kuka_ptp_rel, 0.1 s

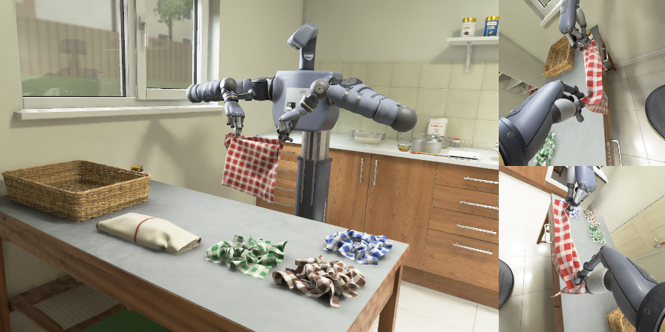R joints 76 60 -72 135 76 -64 20, 401 -120 269, 1 -1 -100, 57 82 0, 0, tips 10 50 120, 21 38 121, 6 63 124, -10 42 56, -22 42 51. L joints 62 57 -56 132 82 -70 5, 401 121 269, 0 0 -100, -43 90 0, 0, tips 18 -64 118, 24 -70 125, 5 -35 116, -10 -42 56, -22 -42 51. Torso joints 756. Base. Camera 1664 813 463, -81 -55 -21, -57 82 4

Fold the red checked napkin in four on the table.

R: PTP_REL {A1 -0.76, A2 0.36, A3 -0.38, A4 0.84, A5 -1.17, A6 0.41, A7 0.58}
R: GRIP(0.4)
L: PTP_REL {A1 -0.85, A2 0.55, A3 -0.28, A4 0.72, A5 -0.77, A6 0.66, A7 0.14}
